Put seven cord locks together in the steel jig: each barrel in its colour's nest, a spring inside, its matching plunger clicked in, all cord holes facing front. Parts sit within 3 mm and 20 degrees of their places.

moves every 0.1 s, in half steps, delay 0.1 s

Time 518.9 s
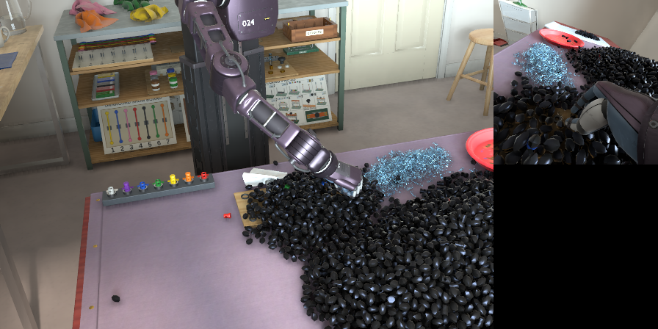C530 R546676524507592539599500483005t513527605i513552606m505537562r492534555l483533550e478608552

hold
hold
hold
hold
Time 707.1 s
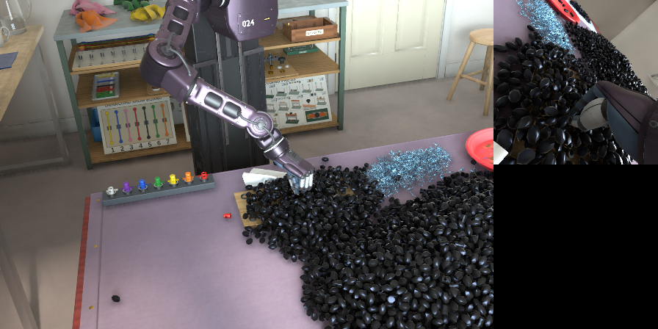C530 R517677526498600497594500467000t512532605i514545606m505537559r492534553l482533548e441596544

R501478503
R501474503
R499474502
R501482503
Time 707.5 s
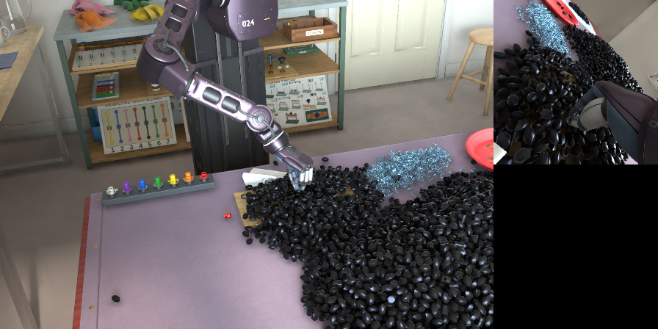C530 R517672526499600496594500467000t512532605i514545606m505537559r492534553l482533548e439593543

R502492501
hold
hold
hold
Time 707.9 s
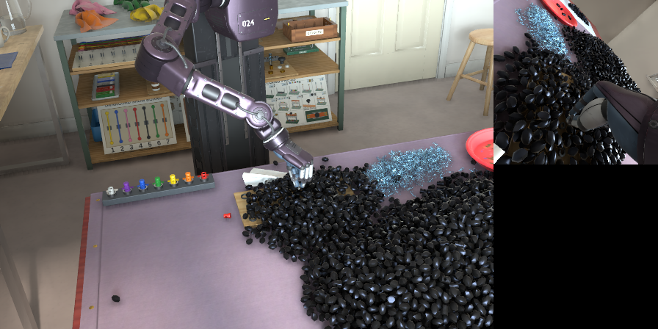C530 R517671526499600497594500467000t512532605i514545606m505537559r492534553l482533548e439593543

hold
hold
hold
hold
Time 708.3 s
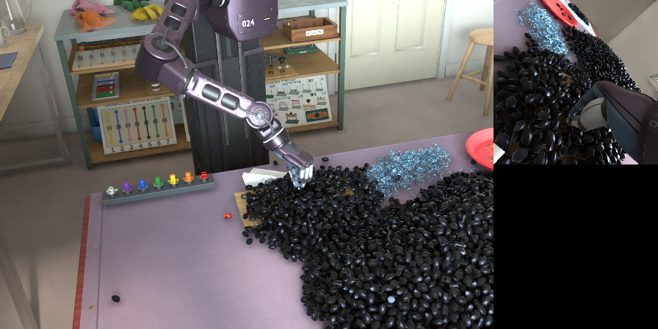C530 R517671526499600497594500467000t512532605i514545606m505537559r492534553l482533548e439593543

hold
hold
hold
hold
